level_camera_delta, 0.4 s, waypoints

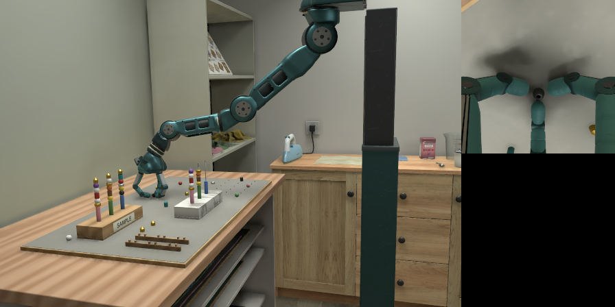R -281 394 1523, 0 100 0, 96 0 27, 26, tips 0 -21 136, 18 11 136, -18 10 136. Base. Camera 405, 0 16 99, 100 3 0

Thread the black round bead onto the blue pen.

R500502500500500500495t500504500i497498500m503498500 B500500500
